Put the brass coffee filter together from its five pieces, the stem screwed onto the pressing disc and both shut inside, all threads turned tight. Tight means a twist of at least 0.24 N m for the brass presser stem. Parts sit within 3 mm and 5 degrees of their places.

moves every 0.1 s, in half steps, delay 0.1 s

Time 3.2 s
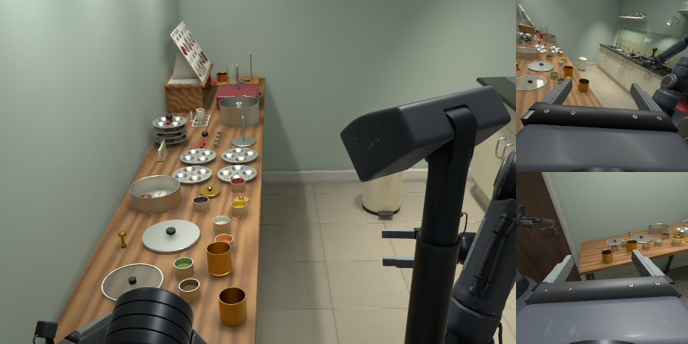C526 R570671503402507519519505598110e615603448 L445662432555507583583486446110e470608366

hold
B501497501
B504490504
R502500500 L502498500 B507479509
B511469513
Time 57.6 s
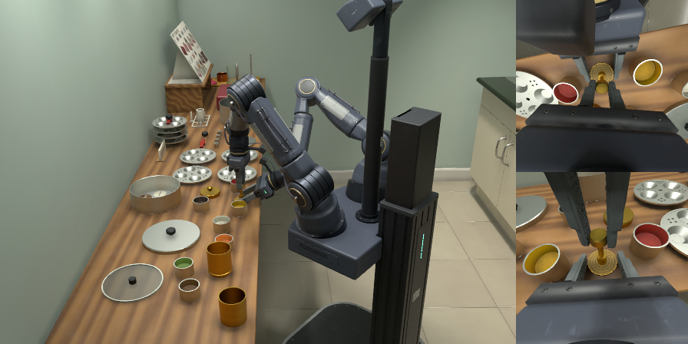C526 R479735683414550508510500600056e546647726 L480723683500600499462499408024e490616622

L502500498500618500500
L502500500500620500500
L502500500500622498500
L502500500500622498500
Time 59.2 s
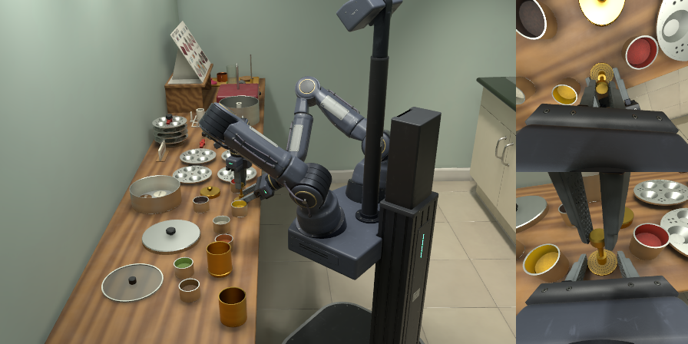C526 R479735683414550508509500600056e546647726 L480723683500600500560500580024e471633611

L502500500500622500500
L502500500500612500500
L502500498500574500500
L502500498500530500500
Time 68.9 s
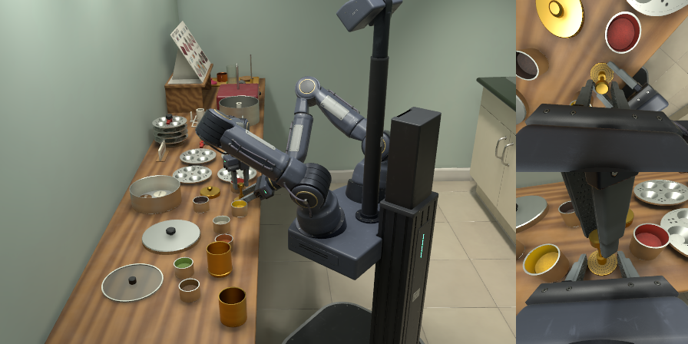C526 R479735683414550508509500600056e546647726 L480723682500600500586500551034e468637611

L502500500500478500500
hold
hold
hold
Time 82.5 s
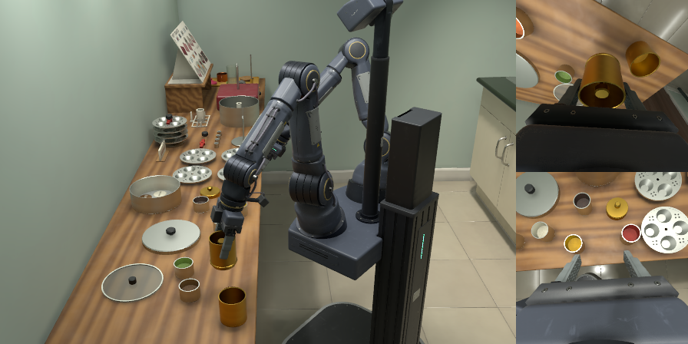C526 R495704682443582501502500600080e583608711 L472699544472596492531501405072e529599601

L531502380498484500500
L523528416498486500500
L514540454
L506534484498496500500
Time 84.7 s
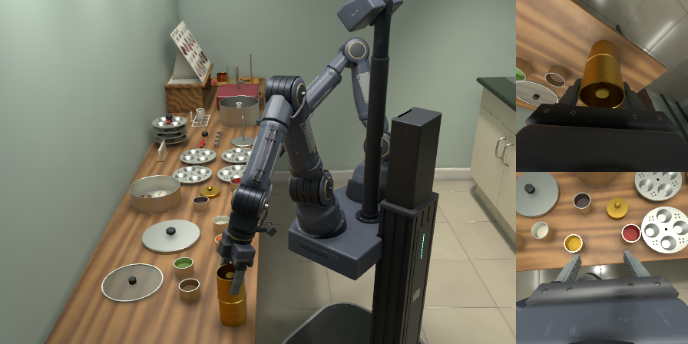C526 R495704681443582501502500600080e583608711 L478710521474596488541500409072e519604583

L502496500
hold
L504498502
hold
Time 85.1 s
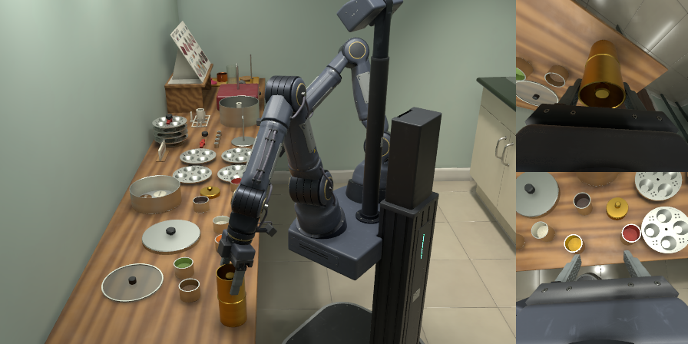C526 R495704681443582501502500600080e583608711 L478710521474596488541500409072e519604583

hold
L502498500500500500520
hold
hold
hold
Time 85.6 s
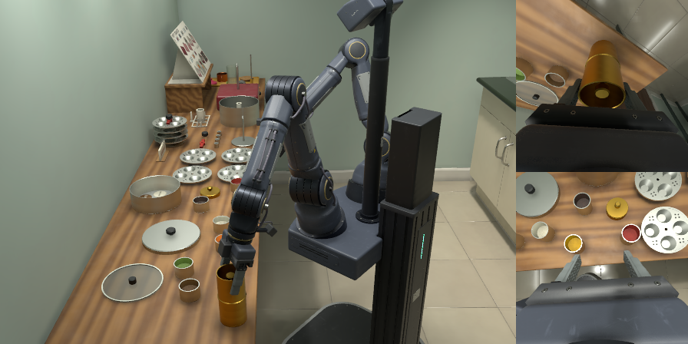C526 R495704681443582501502500600080e583608711 L478710521474596488541500409080e519604583

hold
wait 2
L504494502
L506488504
L512466506
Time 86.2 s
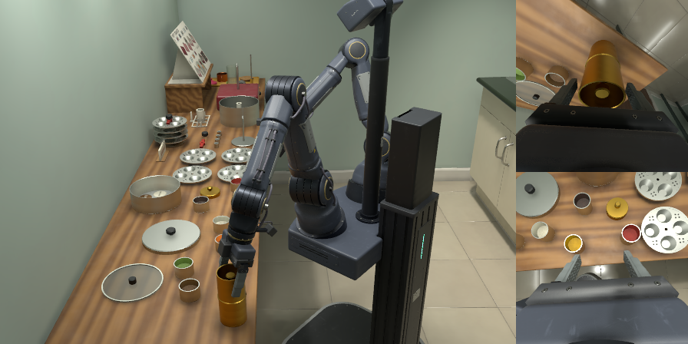C526 R495704681443582501502500600080e583608711 L478710521474596488541500409092e519604583

L518442510500502500460
L516426536500520502460
L507424572500542502460
L493446604500558500500
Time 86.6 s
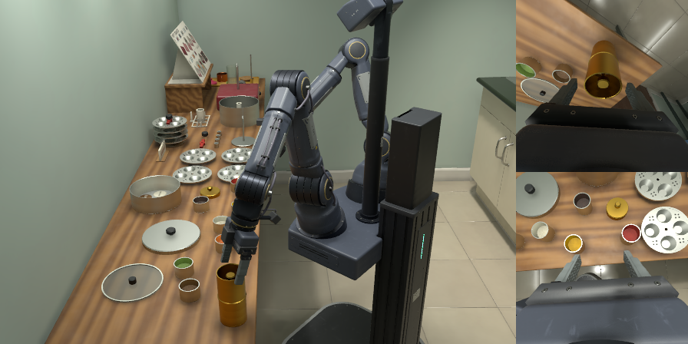C526 R495704681443582501502500600080e583608711 L481700524473596489537500407091e523601591

L483468624500564500469
L475490636500562500500e549494557
L471498636502558502500e547498548
L471502636502554502500e546500534
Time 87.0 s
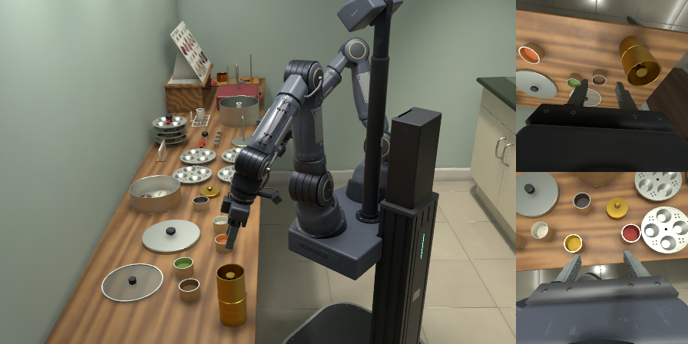C526 R495704682443582501502500600080e583608711 L478692548471596501496499400052e533599605

L471506636502552502500e544502522
L473508632500550500500
L471512632502550500500
L471514632502550500500
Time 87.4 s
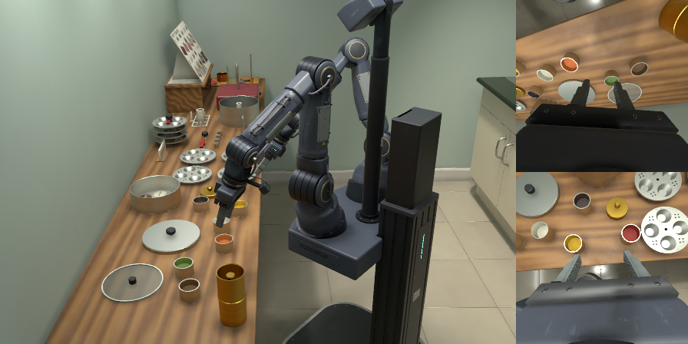C526 R495704682443582501502500600080e583608711 L472693575472595511460499408045e542599610

L471516632502548502500e502498474
L471516628502546502500e486498468
L471518624502544502500e470498458
L473518612502540500500e457500452
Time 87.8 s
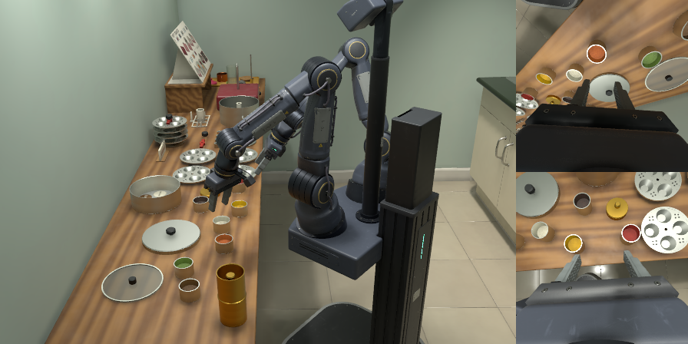C526 R495704682443582501502500600080e583608711 L466697602478595520431500427045e543599606

L475516606502538500500
L479514592502534502500
L481514582504530502500
L485514570502526500500
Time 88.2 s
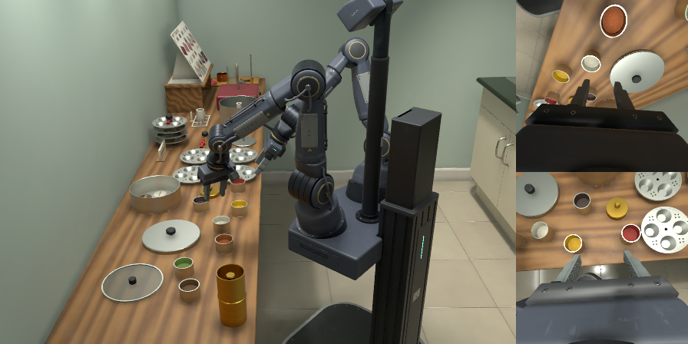C526 R495704682443582501502500600080e583608711 L461700624484595526414500449045e533599596

L487512564502524500500
L489510562502522502500
L487510564502522502500
L487512564502522500500
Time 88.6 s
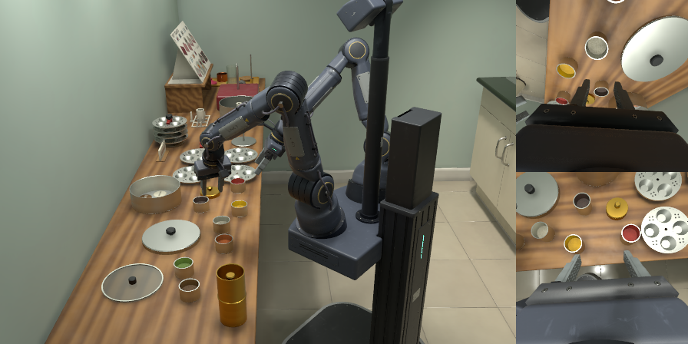C526 R495704682443582501502500600080e583608711 L458703637489595529407500464045e518604582

L487514566502524500500
L485516574500528502500
L485518582500532502500
L483522592500536500500
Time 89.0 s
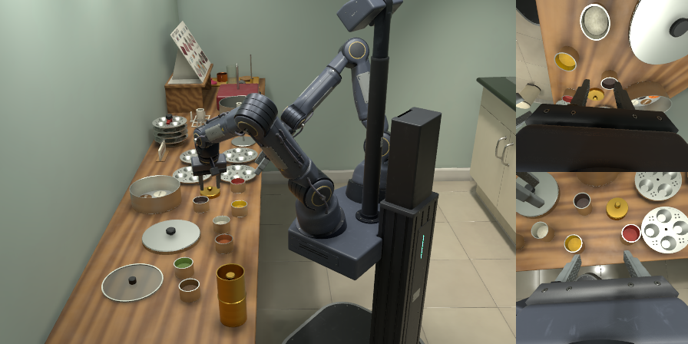C526 R495704682443582501502500600080e583608711 L455706651494595531402500481045e496616574

L481528604502542500500
L479534614502548500500e389590569
L481538618502552502500e401596585
L483542618502556502500e415598597
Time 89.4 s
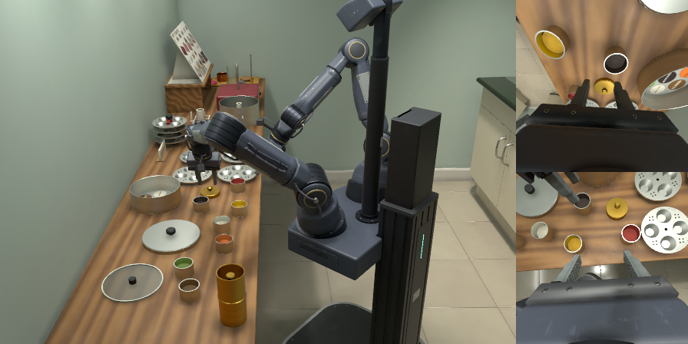C526 R495704682443582501502500600080e583608711 L451712672504595532401501510045e474632584

L487546608502558502500
L495546580502546500500
L503542550500530500500
L504526522500516502500
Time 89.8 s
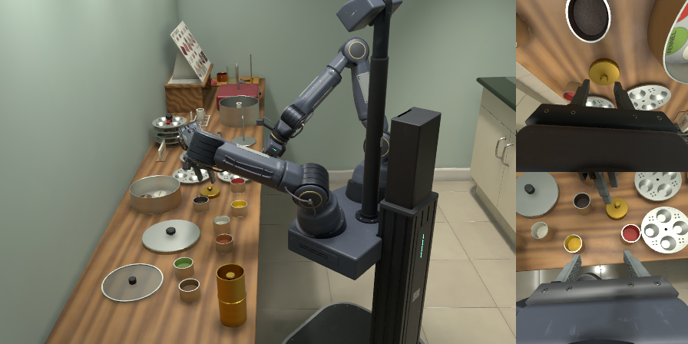C526 R495704682443582501502500600080e584608711 L448722694516594529411501547045e460650603

L502512508
L500504500
L502500500
hold
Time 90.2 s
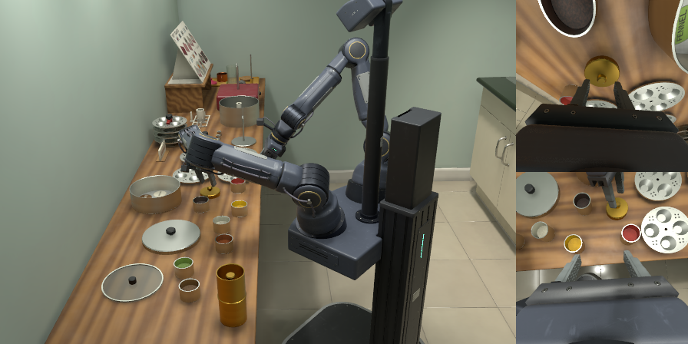C526 R495704682443582501502500600080e584608711 L448726697517595527415500553045e459654607

hold
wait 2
L502506500
L504514500
L506524502
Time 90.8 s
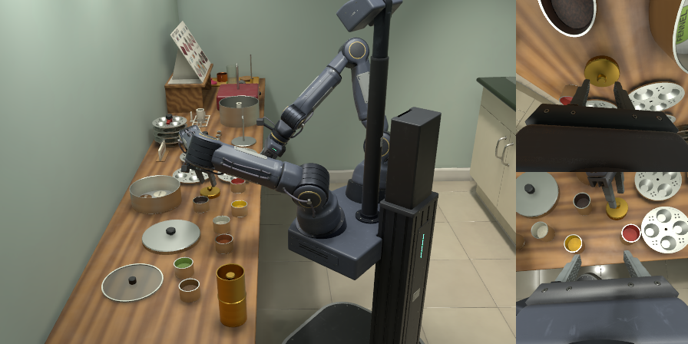C526 R495704682443582501502500600080e584608711 L448727697517595528415500553045e459654607

L506528506
L506524506
L506514504
L504504502
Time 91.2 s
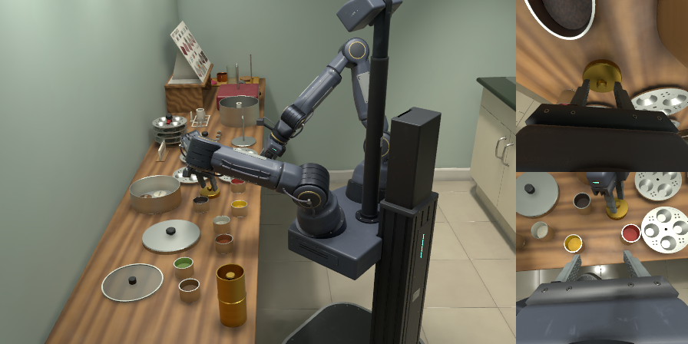C526 R495704682443582501502500600080e584608711 L449732698517595528415500553045e458656608

hold
hold
L502498500500500500464
hold
hold
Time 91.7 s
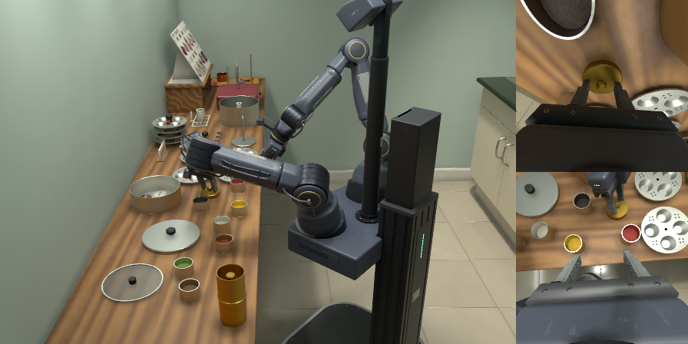C526 R495704682443582501502500600080e584608711 L449733698517595528415500553045e458656609

hold
hold
hold
hold
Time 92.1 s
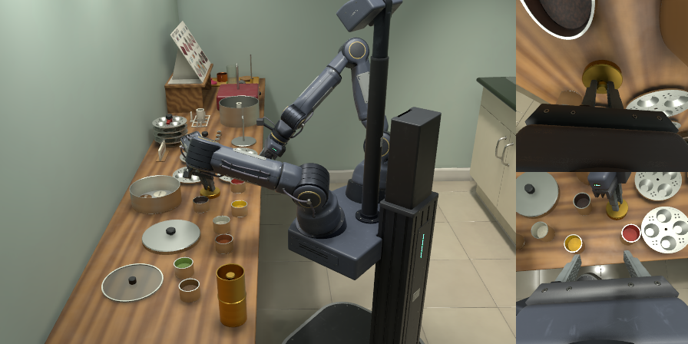C526 R495704682443582501502500600080e584608711 L449733698517595528415500553019e458656609

hold
L502494500
L502486498500498500500
L504460488500488500500
L506436474500474500500e518454462
L509416448500460500500
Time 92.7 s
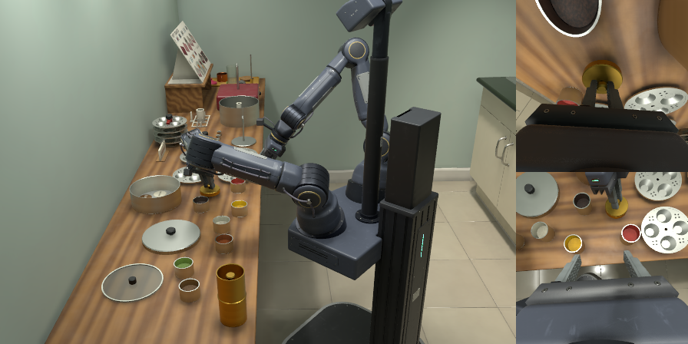C526 R495704682443582501502500600080e584608711 L450728697516595528412500548019e459654607

L513410424500450500500
L517412406500444500500
L519422398500446500500
L519432396500448500500
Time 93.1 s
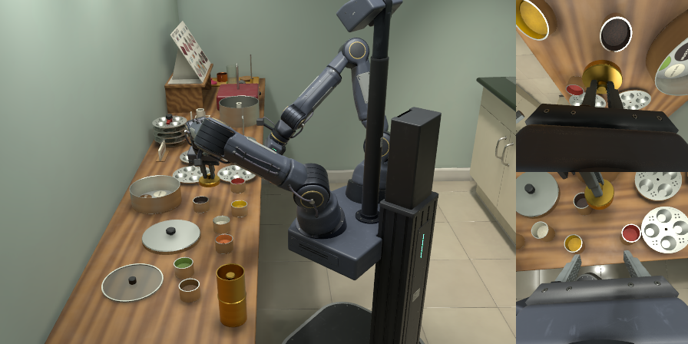C526 R495704681443582501502500600080e584608711 L452711681504594533401500514019e469636592

L519440398500452500500e605418431
L519448402500456498500
L517458410500462498500
L515464420500466500500
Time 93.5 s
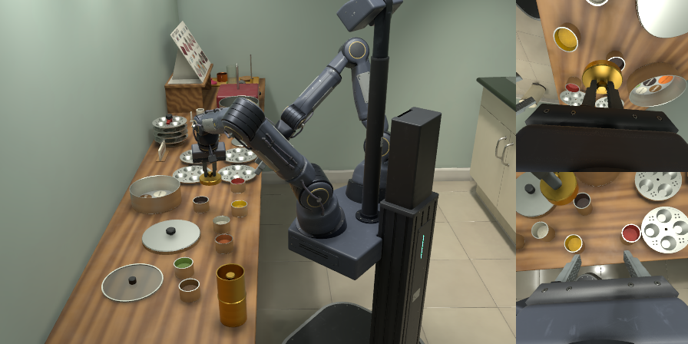C526 R495704681443582501502500600080e583608711 L455699661494594533402500481019e491619578

L513468430500472500500
L513474436498476500500
L513478440498476498500
L513476438500474500500
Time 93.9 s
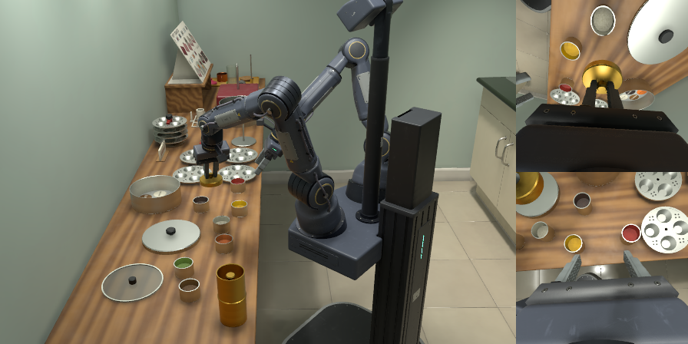C526 R495704681443582501502500600080e583608711 L457694646488595530407500462019e515606580

L513472432500472500500
L515472426500470500500
L517472418500468500500
L517470408500464500500
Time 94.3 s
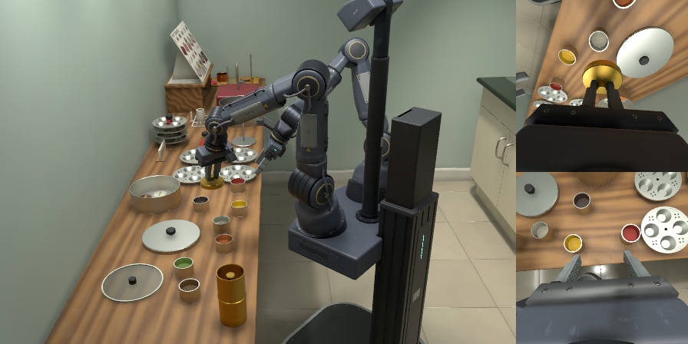C526 R495704682443582501502500600080e583608711 L460689632482594527417500444019e537599596

L519470396500460500500
L523470384500456500500e553506549
L525470376500452500500e539506552
L525472368498450498500e522506546
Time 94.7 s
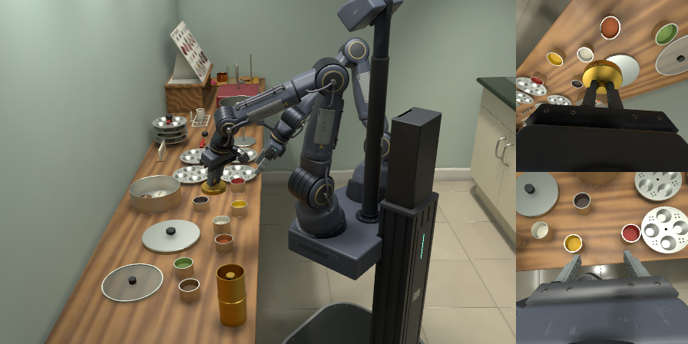C526 R495704682443582501502500600080e583608711 L463683610474594522436500423019e550600605

L527476364498448498500e504504536
L527480364498448498500e490502528
L527480362498446500500e476498520
L527486364498446500500e464496508
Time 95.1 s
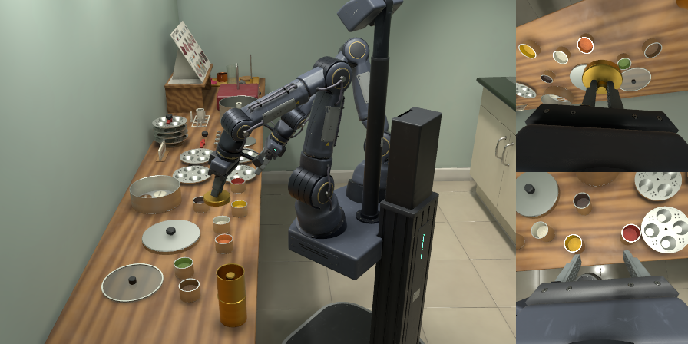C526 R495704682443582501502500600080e583608711 L468678583469594511468500405019e552600613

L527492362500444500500e454494496
L528498360500442498500e444494485
L529504362498442498500e440494475
L529514364498440498500e438496465
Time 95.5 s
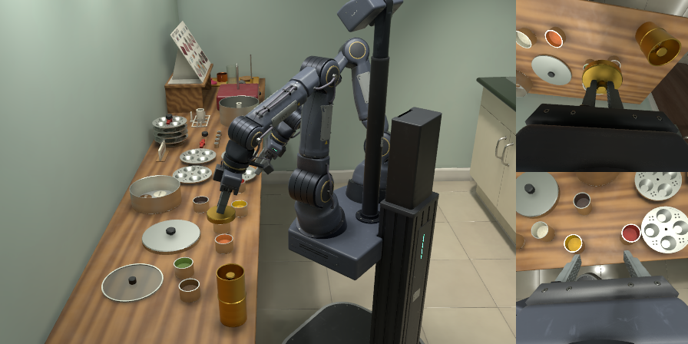C526 R495704682443582501502500600080e583608711 L473676555467594499507501400019e544599613

L529526368498436500500
L527544376498434500500
L523558394498438500500
L517560428500452500500
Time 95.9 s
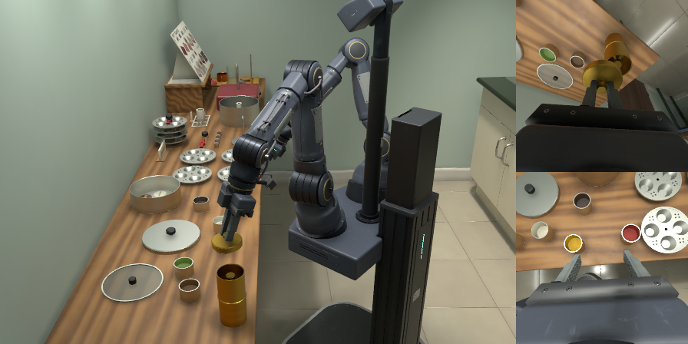C526 R495704682443582501502500600080e583608711 L479683529471594484549500413019e532599604

L510552460500468500500
L504534486498484500500
L502518498
hold
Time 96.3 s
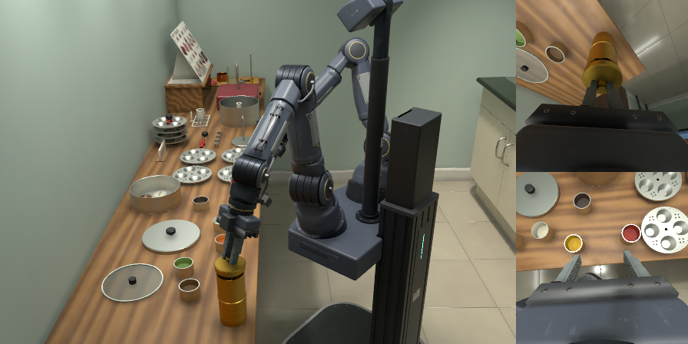C526 R495704681443582501502500600080e584608711 L480692521475594478566500425019e526600596

hold
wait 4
L500498500
hold
hold
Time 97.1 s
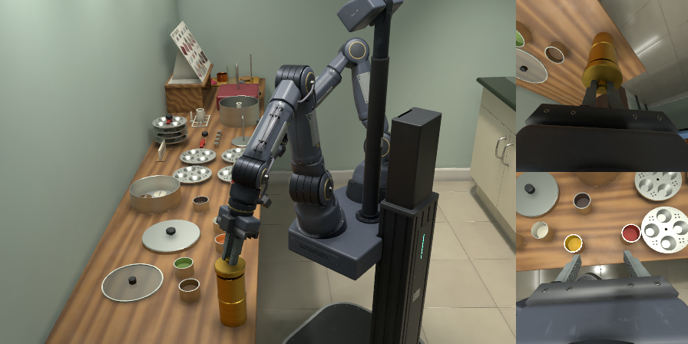C526 R495704681443582501502500600080e583608711 L480693522475594478566500425019e526600596

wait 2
L502504500
L502508500
L502510502
L502510502
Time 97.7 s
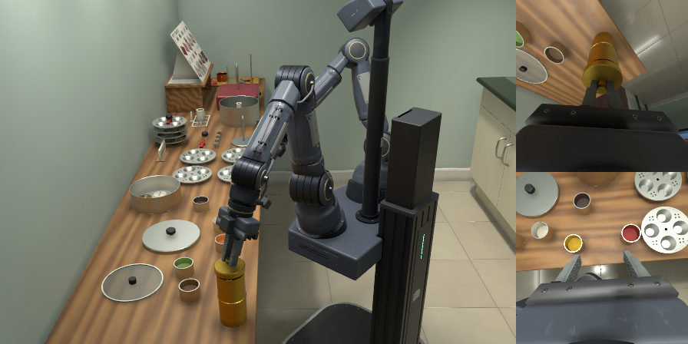C526 R495704681443582501502500600080e583608711 L480694521475594478566500425019e525600595

L502512502
L502512500
L502510500
L502510500
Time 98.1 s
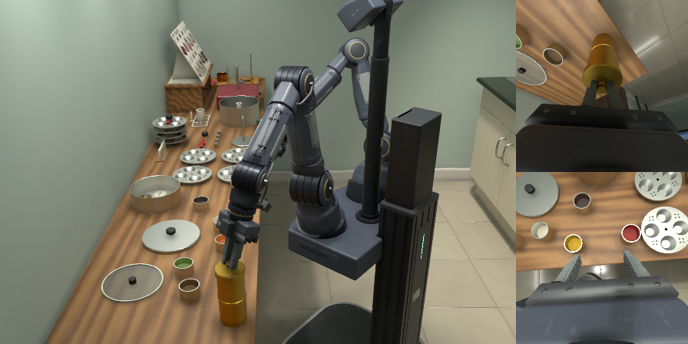C526 R495704681443582501502500600080e583608711 L480696522475594478566500425019e525600594

L502510500
L502506500
hold
L502498500
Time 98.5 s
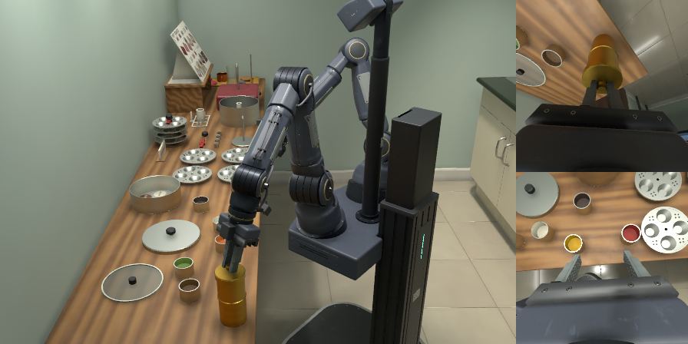C526 R495704682443582501502500600080e583608711 L480698522475594478566500425019e524601593

hold
hold
hold
hold
hold
L502498500500500500521
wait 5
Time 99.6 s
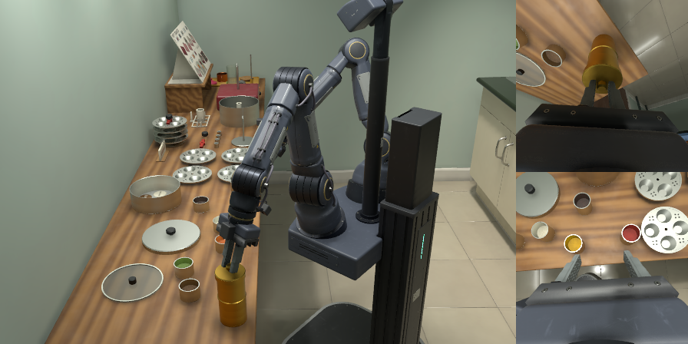C526 R495704681443582501502500600080e583608711 L480698522475594478566500425030e524601593

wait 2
L504496502
L504492504
L510478506500496500540
L522456508502490500500
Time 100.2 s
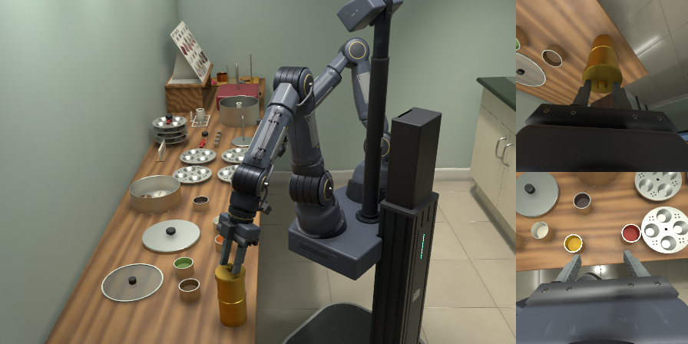C526 R495704681443582501502500600080e583608711 L480698522475594478566500425040e525601594

L550440505502476500500
L590444497502454498500
L620458487504440496500
L632472479504436496500
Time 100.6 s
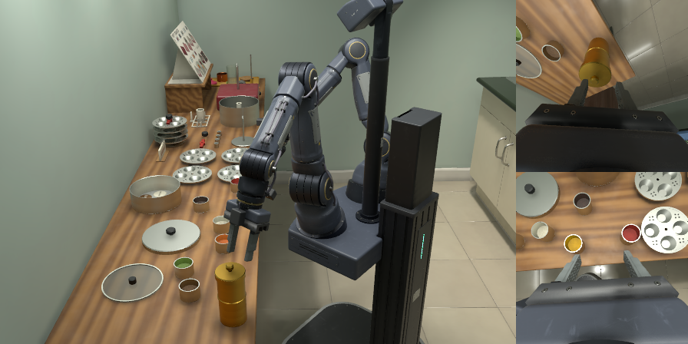C526 R495704682443582501502500600080e583608711 L489688522480595475578500437058e528599602

L614484479504448498500e500500512
L590490485504462500500e508500502
L556492491502478500500e510498500
L530494496500490498500
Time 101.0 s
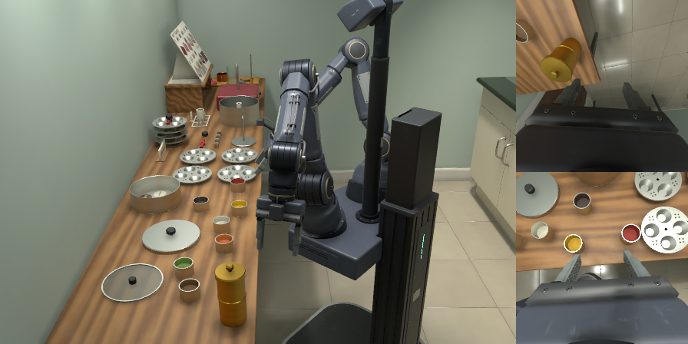C526 R495704681443582501502500600080e583608711 L512684519491596473595501470080e529599607

L512496498500496498500
hold
L502500500
hold
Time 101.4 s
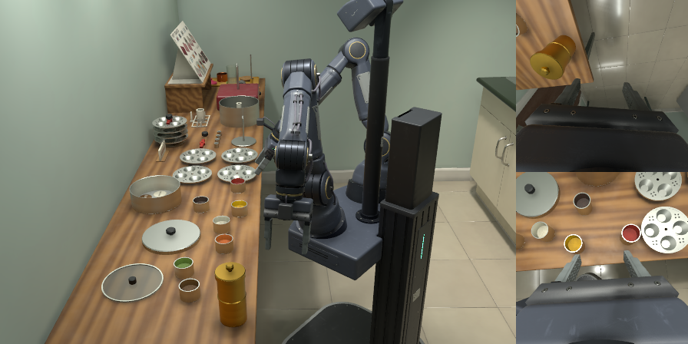C526 R495704682443582501502500600080e583608711 L515683518493596472597500474080e529599607

hold
hold
hold
hold
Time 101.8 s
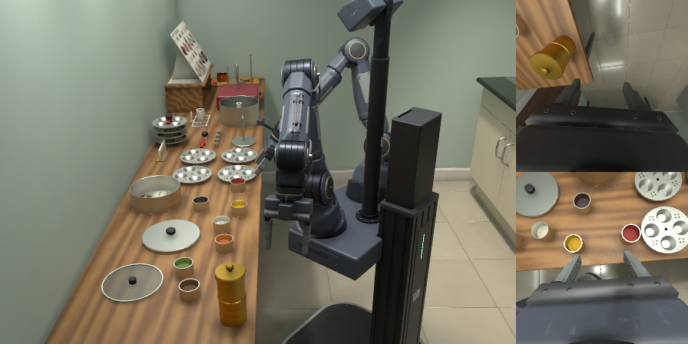C526 R495704682443582501502500600080e583608711 L516683518493596472597500474080e529599607

hold
hold
hold
hold
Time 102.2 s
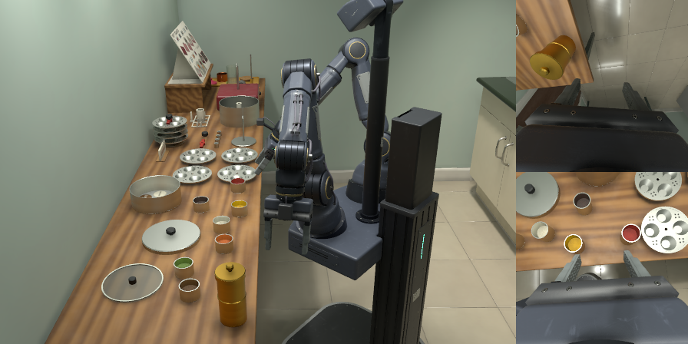C526 R495704682443582501502500600080e583608711 L515683518493596472597500474080e529599607

done
